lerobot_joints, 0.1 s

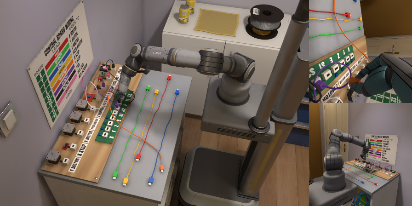R joints -64 53 -73 99 -78 -70 31, 552 190 989, 55 0 -83, -10 99 -6, 1, tips 14 30 105, 13 51 106, 6 37 53. Torso joints 572. Base. Camera 163 1054 1960, 17 -66 -74, -97 -24 0
{"j1.pos": -63.8, "j2.pos": 52.8, "j3.pos": -72.6, "j4.pos": 99.3, "j5.pos": -77.9, "j6.pos": -70.2, "j7.pos": 31.2, "grip.pos": 1, "thumb_x.pos": 13.6, "thumb_y.pos": 30.5, "thumb_z.pos": 104.6, "index_x.pos": 13.4, "index_y.pos": 51.1, "index_z.pos": 105.6, "middle_x.pos": 5.6, "middle_y.pos": 37.5, "middle_z.pos": 52.6, "t1.pos": 571.9, "forward.pos": 0.0, "left.pos": 0.0, "turn_left.pos": 0.0}

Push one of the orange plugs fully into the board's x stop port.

{"j1.pos": -62.8, "j2.pos": 56.5, "j3.pos": -65.5, "j4.pos": 104.5, "j5.pos": -61.7, "j6.pos": -64.4, "j7.pos": 21.1, "grip.pos": 0, "thumb_x.pos": 14.6, "thumb_y.pos": 41.1, "thumb_z.pos": 101.3, "index_x.pos": 15.0, "index_y.pos": 40.6, "index_z.pos": 102.2, "middle_x.pos": 5.5, "middle_y.pos": 37.5, "middle_z.pos": 52.5, "t1.pos": 571.9, "forward.pos": 0.1, "left.pos": 0.2, "turn_left.pos": 0.0}
